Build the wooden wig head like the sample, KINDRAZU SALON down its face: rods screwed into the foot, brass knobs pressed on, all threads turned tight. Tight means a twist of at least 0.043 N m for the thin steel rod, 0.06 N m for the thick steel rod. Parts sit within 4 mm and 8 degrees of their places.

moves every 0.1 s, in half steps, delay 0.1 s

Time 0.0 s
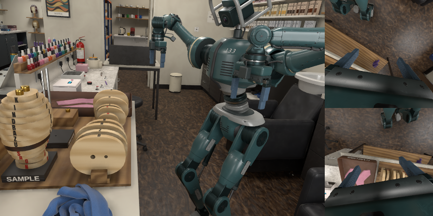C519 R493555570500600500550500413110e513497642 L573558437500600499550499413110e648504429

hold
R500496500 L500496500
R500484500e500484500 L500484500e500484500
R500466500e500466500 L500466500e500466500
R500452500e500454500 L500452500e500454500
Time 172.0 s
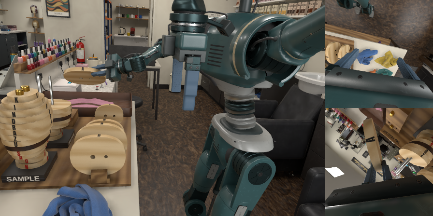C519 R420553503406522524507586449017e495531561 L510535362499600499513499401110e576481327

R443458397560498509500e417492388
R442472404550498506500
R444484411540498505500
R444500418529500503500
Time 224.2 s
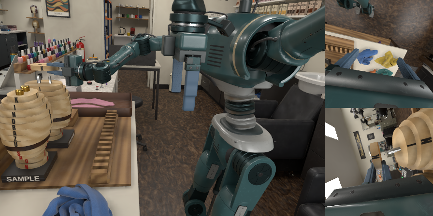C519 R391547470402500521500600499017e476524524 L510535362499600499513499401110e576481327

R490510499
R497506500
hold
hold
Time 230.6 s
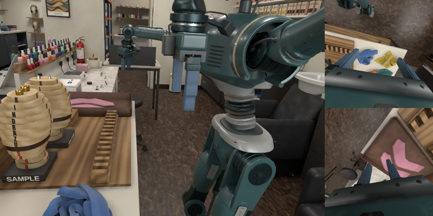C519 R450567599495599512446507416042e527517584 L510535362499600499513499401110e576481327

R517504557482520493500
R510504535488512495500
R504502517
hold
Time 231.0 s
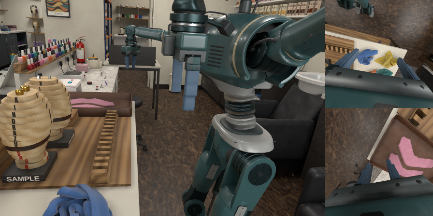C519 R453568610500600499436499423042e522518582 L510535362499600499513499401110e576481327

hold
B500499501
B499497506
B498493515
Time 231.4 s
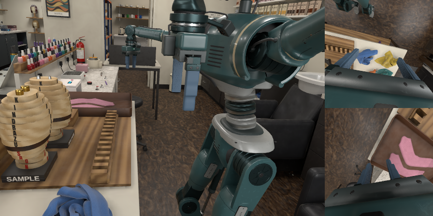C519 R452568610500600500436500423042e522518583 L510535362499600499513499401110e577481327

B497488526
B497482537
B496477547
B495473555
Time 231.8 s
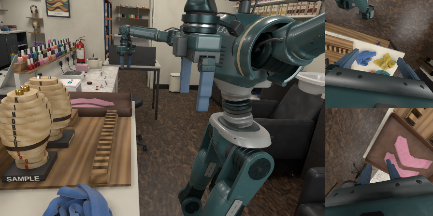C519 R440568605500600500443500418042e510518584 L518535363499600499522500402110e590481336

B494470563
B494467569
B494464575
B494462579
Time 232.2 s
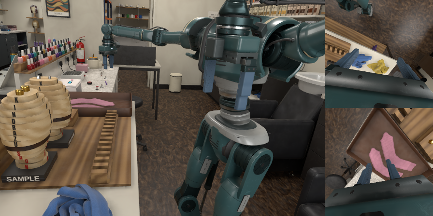C519 R415568592500600500459500409042e486518583 L537535368499600499540500408110e613481355

B494461582
B493462580
B493462580
B494463576
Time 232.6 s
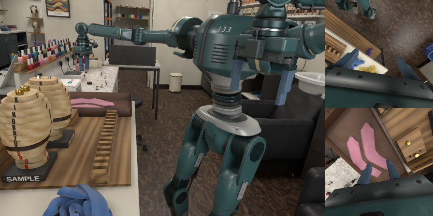C519 R387568567500600500482500402042e458518576 L558535379500600499560500420110e636481385

B495465572
B495468567
B495472560
B495476551
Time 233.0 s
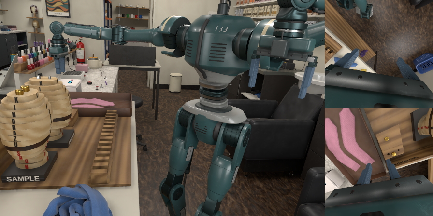C519 R366568539500600500504500400042e437518565 L575535394500600499576499435110e648481412

B495480542
B497485531
B498490520
B499495510
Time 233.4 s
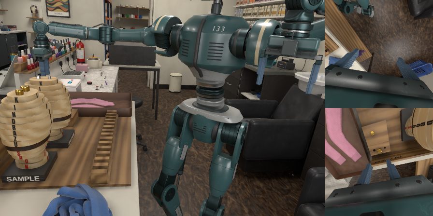C519 R359568526500600500514500401042e427518558 L581535401500600499582499443110e652481427

hold
hold
hold
R500500500
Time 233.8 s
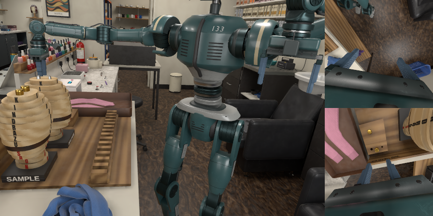C519 R359568525500600500514500401042e426518558 L582535402500600499583499444110e653481428

hold
hold
hold
R499514502
R497532503
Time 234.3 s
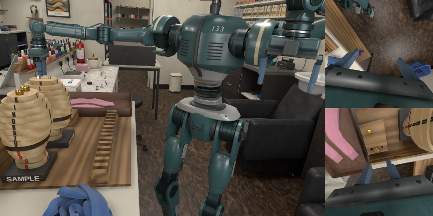C519 R359569525500600500514500401042e426518558 L582535402500600499583499444110e653481428

R498562506500502500500
R496588507
R497612510
R498620509500502500500
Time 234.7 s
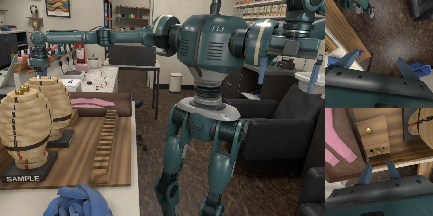C519 R358586526500600500514500401042e426522557 L582535402500600499583499444110e653481428

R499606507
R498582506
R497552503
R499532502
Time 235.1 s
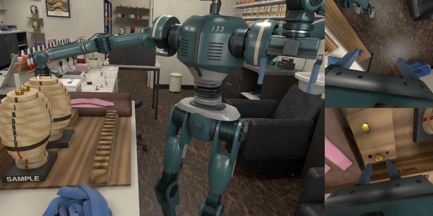C519 R358604528500600500513500401042e426529553 L582535402500600499583499444110e653481428

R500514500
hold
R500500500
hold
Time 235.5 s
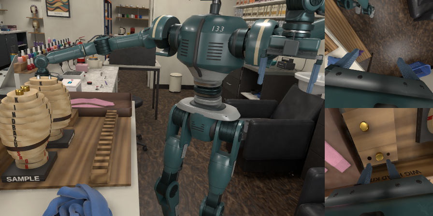C519 R358606528500600500513500401042e426530552 L582535402500600499583499444110e653481428

hold
R515500494
R533502489
R551510486
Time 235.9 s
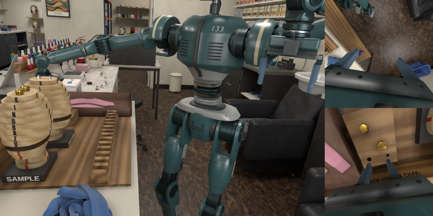C519 R363606526500600500513500401042e427529556 L582535402500600499583499444110e653481428

R560518482
R543528487
R521536494
R504532498500500500500
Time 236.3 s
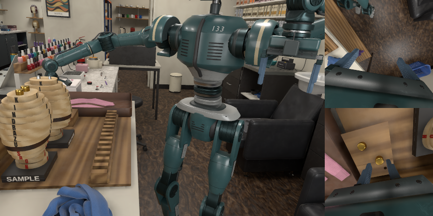C519 R370612524500600500513500401042e429527561 L582535402500600499583499444110e653481428

R501522498
R500510500
hold
hold
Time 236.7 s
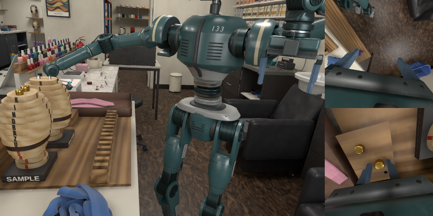C519 R370615524500600500513500401042e429528560 L582535402500600499583499444110e653481428

R500500500500500500460
R500500500500500500460
R500500500500500500462
hold
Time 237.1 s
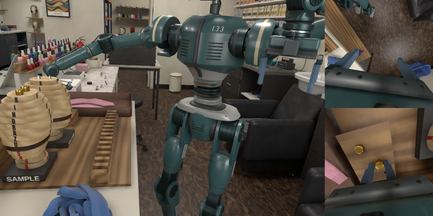C519 R370615524500600500513500401025e429528560 L582535402500600499583499444110e653481428

hold
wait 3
R500486497
R500468497
R501438496
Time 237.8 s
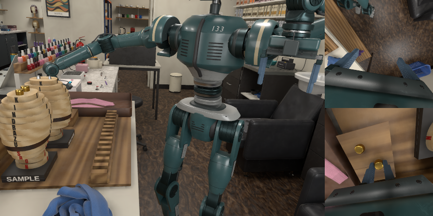C519 R370612524500600500513500401024e429527561 L582535402500600499583499444110e653481428

R502412494
R502386491
R503370490
R503364490
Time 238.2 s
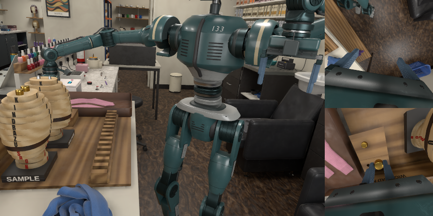C519 R371590522500600500513500401024e430519566 L582535402500600499583499444110e653481428

R504362485
R505368475
R508380460
R512406442e477502457
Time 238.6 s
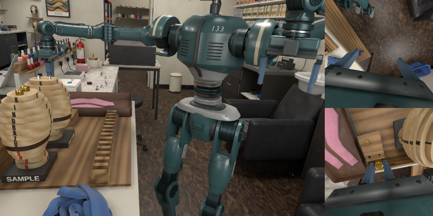C519 R372562517500600500513500401024e429517565 L582535402500600499583499444110e653481428

R514430425
R515452411
R519472401
R520484396
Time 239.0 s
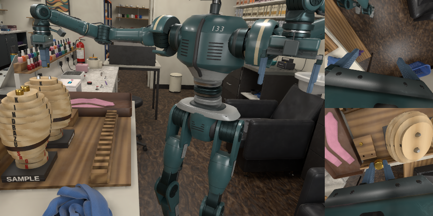C519 R375550499500600500513500401024e424518552 L582535402500600499583499444110e653481428

R519490401
R515496411
R514500425
R510502448
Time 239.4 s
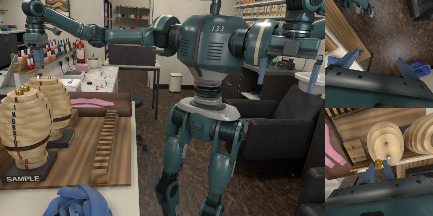C519 R379549481500600500513500401024e422520537 L582535402500600499583499444110e653481428

R507504470
R502502488
hold
hold
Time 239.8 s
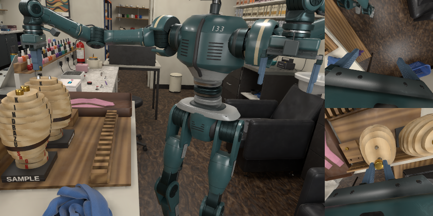C519 R380549477500600500513500401024e422520534 L582535402500600499583499444110e653481428

hold
R500502500
R500506500
R498510499
R498512499
R500512497
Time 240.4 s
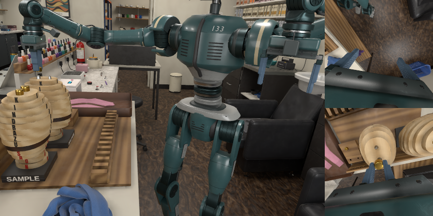C519 R379551476500600500513500401024e422521534 L582535402500600499583499444110e653481428

R500512497
R498512499
R500512500
R500510500
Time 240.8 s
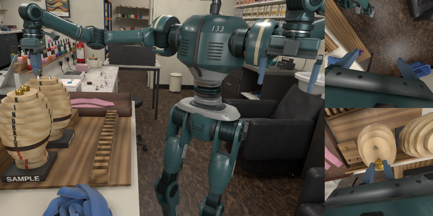C519 R379554476500600500513500401024e422522534 L582535402500600499583499444110e653481428

R500510500
R500512500
R500512500
R500510500
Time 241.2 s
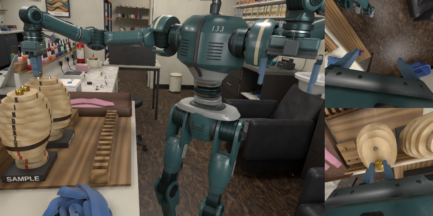C519 R379556476500600500513500401024e422522534 L582535402500600499583499444110e653481428

R500510500e500498506
R500512500e500498506
R500518500
R500522500
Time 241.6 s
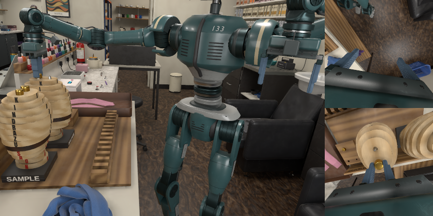C519 R379557476499600499513499401024e422522535 L582535402500600499583499444110e653481428

R500526500
R500530500
R500534500
R500538500
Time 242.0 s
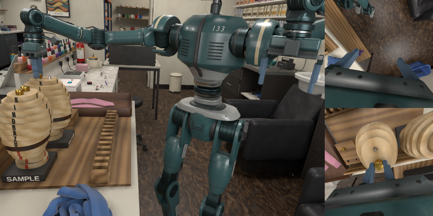C519 R379557476498600499513499401024e422522535 L582535402500600499583500444110e653481428

R500540500
R500542500
R496504499500500500500 L496500499
R498504499501500498500
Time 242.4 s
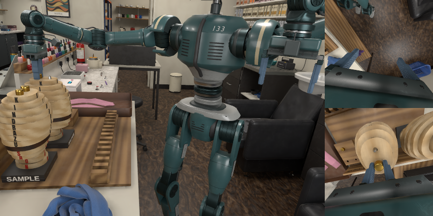C519 R379558476498600499513499401024e422523535 L583535402500600499583500444110e653481428

hold
hold
hold
hold
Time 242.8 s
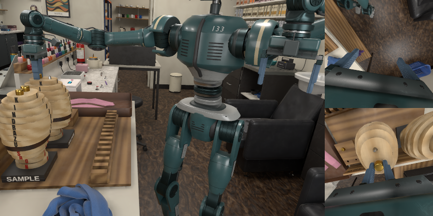C519 R379558476499600499513500401024e422523536 L582535402500600499583499444110e653481428

R500504500501500498500
R500500500
R500498500
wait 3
R502492501501502498517
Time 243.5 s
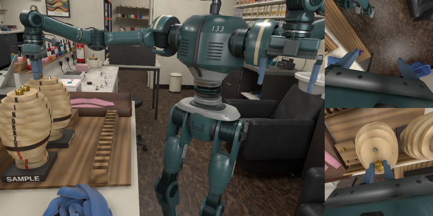C519 R379558476500600500513500401024e422523535 L582535402500600499583499444110e653481428

R500484506
R502466525
R504462551
R504474588
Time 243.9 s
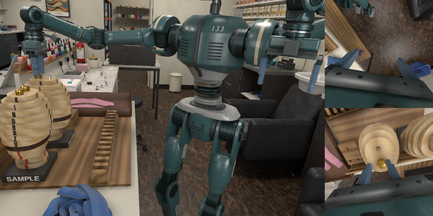C519 R380553481500600500512500401041e422521539 L582535401500600499583499444110e653481428

R506494620
R509508638
R510512642
R510518642
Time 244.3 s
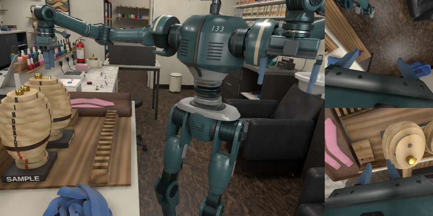C519 R381553508500600500512500401041e429516564 L582535402500600499583499444110e653481428

R508526636
R507546613
R505570583
R504602548501500498500e516488519
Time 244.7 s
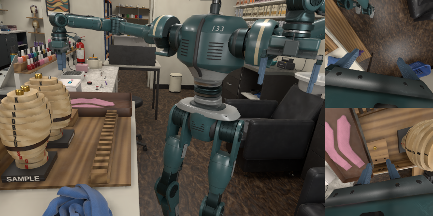C519 R382563532500600500512500401041e440505581 L582535402500600499583499444110e653481428

R502622520e495508496
R499636504e485520484
R500636503e478530479
R500618500e479530475
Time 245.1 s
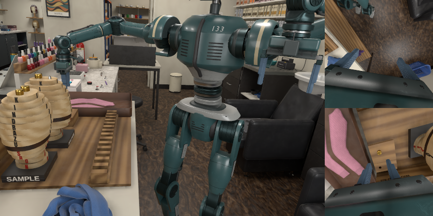C519 R383590535501600501512501401041e437508578 L582535402500600499583499444110e653481428

R500596500
R502568501
R500542500
R500518500
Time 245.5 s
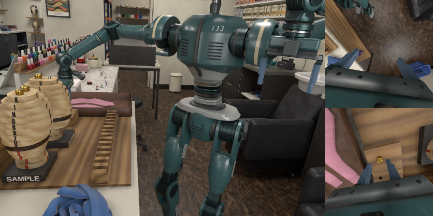C519 R383606535501600500512500401041e434513574 L582535402500600499583499444110e653481428

hold
hold
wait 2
R498510499
R497522497
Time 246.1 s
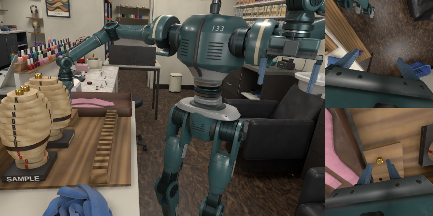C519 R383606535501600501512500401041e434513574 L582535402500600499583499444110e653481428

R497532497499500502500
R497534497
R498530499
R500520500
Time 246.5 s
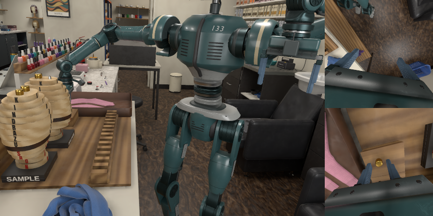C519 R382613534500600500512500401041e433516571 L582535402500600499583499444110e653481428

R500510500
hold
hold
R500498500500500500460
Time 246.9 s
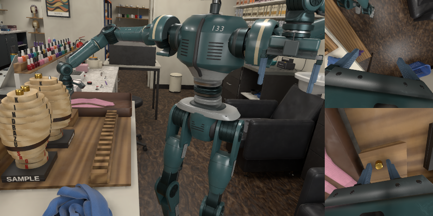C519 R382615534500600500512500401041e432517571 L582535402500600499583499444110e653481428

hold
hold
hold
hold
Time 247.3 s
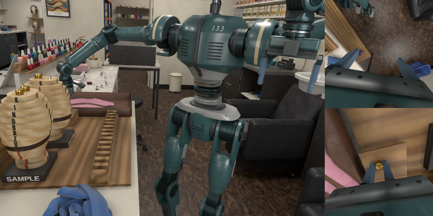C519 R382615534500600500512500401021e432517571 L582535402500600499583499444110e653481428

hold
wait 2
R501488498
R500470497
R500442494
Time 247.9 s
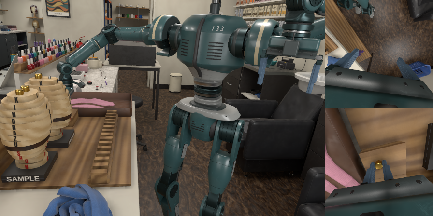C519 R382612534500600500512500401020e433515572 L582535402500600499583499444110e653481428

R502416491
R502390491
R502372488
R503368487
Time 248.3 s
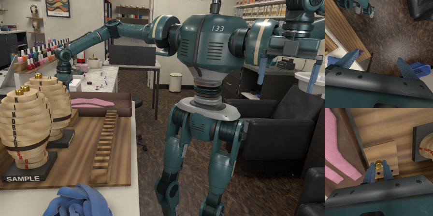C519 R383590532500600500512500401020e437509577 L582535402500600499583499444110e653481428

R503368484
R504370477
R504378464
R506398447
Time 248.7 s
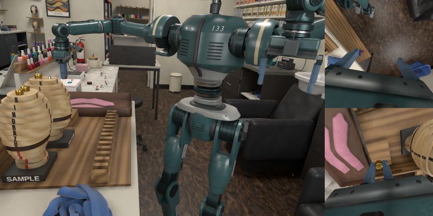C519 R383563527500600500512500401020e438507579 L582535402500600499583499444110e653481428

R508426431
R510452414
R512470400
R512480393
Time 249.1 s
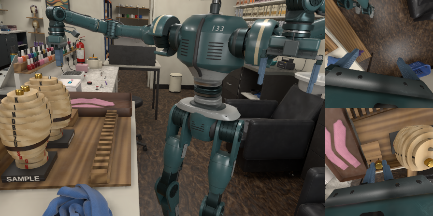C519 R385551510500600500512500401020e431514568 L582535402500600499583499444110e653481428

R514484391e462530412
R513490395
R510494404
R511500415
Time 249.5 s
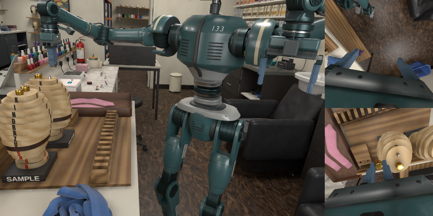C519 R388548486500600500512500401020e424519550 L582535402500600499583499444110e653481428

R510504430e490504444
R506504453e493494462
R502502473e497492482
R501502490
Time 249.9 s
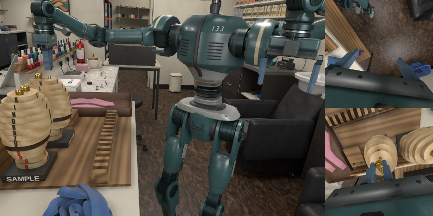C519 R390549478500600500512500401020e422519541 L582535402500600499583499444110e653481428

hold
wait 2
R500500500
R500504500
R500510500
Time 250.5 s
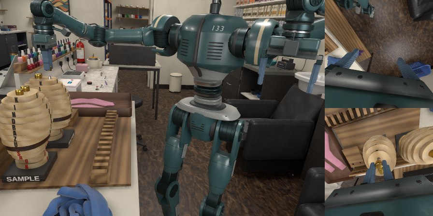C519 R390549477500600500512500401020e422519541 L582535402500600499583499444110e653481428

R502512501
R502512501
R502510501
R500512500
